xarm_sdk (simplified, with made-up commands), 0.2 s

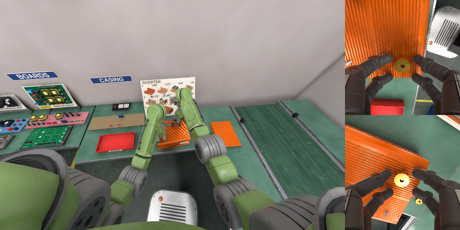R 585 3 925, 0 0 -100, 66 -75 0, 33, tips 19 -25 146, 18 24 147, -18 25 147, -18 -24 147. L 450 126 924, 0 0 -100, -96 -28 0, 33, tips 18 25 147, 18 -25 146, -18 -24 147, -18 25 146. Base. Head 7 52. Camera 109 10 1602, 61 7 -79, 12 -99 0
right.set_servo_cartesian([585.2, 3.0, 925.1, 179.8, -0.2, 41.7])
right.set_gripper_position(219)
right.move_thumb(18.6, -24.6, 146.4)
right.move_index(18.4, 23.9, 146.8)
right.move_middle(-18.4, 24.5, 146.5)
right.move_ring(-18.4, -24.4, 146.6)
left.set_servo_cartesian([450.2, 125.6, 923.6, 179.7, -0.2, -73.5])
left.set_gripper_position(225)
left.move_thumb(18.3, 24.9, 146.5)
left.move_index(18.4, -24.5, 146.5)
left.move_middle(-18.4, -24.5, 146.7)
left.move_ring(-18.4, 24.9, 146.3)
base.move(0.0, 0.0, 0.0)
head.move(6.8, 51.7)

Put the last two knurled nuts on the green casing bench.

right.set_servo_cartesian([578.7, -2.0, 923.8, 179.9, -0.1, 41.7])
right.set_gripper_position(121)
right.move_thumb(18.6, -16.1, 146.4)
right.move_index(18.4, 14.3, 146.8)
right.move_middle(-18.4, 15.0, 146.5)
right.move_ring(-18.4, -14.9, 146.6)
left.set_servo_cartesian([447.9, 133.8, 923.6, 179.8, -0.1, -73.5])
left.set_gripper_position(126)
left.move_thumb(18.3, 15.3, 146.5)
left.move_index(18.4, -15.5, 146.4)
left.move_middle(-18.4, -14.9, 146.7)
left.move_ring(-18.4, 16.4, 146.3)
base.move(0.1, -0.1, 0.0)
